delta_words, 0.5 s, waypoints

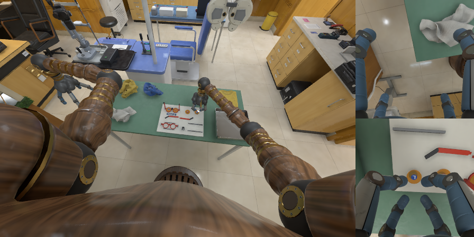R 179 865 596, 0 100 0, -66 0 75, 46, tips 0 -34 178, 32 0 178, 0 31 178, -31 0 178. L -714 686 564, 0 100 0, 89 0 46, 195, tips 0 110 179, 110 0 179, 0 -110 179, -110 0 179. Camera 973, 0 87 49, 100 0 0

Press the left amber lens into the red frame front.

R right 1 near 1 open 4t500499501i504500502m500504502r496500502 L right 2 up 1 near 1
